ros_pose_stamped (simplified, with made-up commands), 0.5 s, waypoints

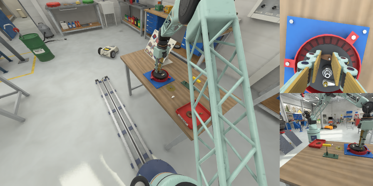R 823 541 77, 0 0 -100, 90 -43 0, 28. Base. Camera 43 252 696, 52 34 -78, 55 -83 0
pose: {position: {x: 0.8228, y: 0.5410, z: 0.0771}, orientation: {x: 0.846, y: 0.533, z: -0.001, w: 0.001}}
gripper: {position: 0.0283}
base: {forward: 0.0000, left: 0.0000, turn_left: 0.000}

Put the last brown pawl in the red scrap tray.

pose: {position: {x: 0.8218, y: 0.5390, z: 0.1016}, orientation: {x: 0.846, y: 0.533, z: -0.001, w: 0.001}}
gripper: {position: 0.0000}
base: {forward: -0.0001, left: -0.0001, turn_left: 0.000}
